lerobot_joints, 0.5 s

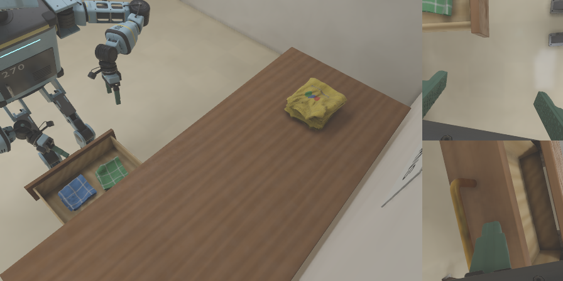R joints 57 43 -97 122 -38 -64 12, 384 -90 731, 82 34 -46, 49 -1 87, 0. L joints 95 66 -83 139 -110 75 -32, 368 222 873, 16 -19 -97, -95 23 -20, 108. Torso joints 414. Base. Camera 1375 -266 1903, -39 47 -79, 74 67 4
{"right_j1.pos": 57.1, "right_j2.pos": 42.6, "right_j3.pos": -96.5, "right_j4.pos": 121.7, "right_j5.pos": -37.9, "right_j6.pos": -64.1, "right_j7.pos": 11.8, "right_grip.pos": 0, "left_j1.pos": 94.9, "left_j2.pos": 66.3, "left_j3.pos": -83.0, "left_j4.pos": 138.8, "left_j5.pos": -110.3, "left_j6.pos": 74.8, "left_j7.pos": -31.7, "left_grip.pos": 98, "t1.pos": 413.7, "forward.pos": 0.0, "left.pos": 0.0, "turn_left.pos": 0.0}

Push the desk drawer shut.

{"right_j1.pos": 57.2, "right_j2.pos": 42.6, "right_j3.pos": -96.4, "right_j4.pos": 121.6, "right_j5.pos": -37.5, "right_j6.pos": -63.9, "right_j7.pos": 11.8, "right_grip.pos": 0, "left_j1.pos": 94.9, "left_j2.pos": 66.3, "left_j3.pos": -83.0, "left_j4.pos": 138.8, "left_j5.pos": -110.3, "left_j6.pos": 74.8, "left_j7.pos": -31.7, "left_grip.pos": 98, "t1.pos": 413.7, "forward.pos": 0.0, "left.pos": 0.0, "turn_left.pos": 0.0}
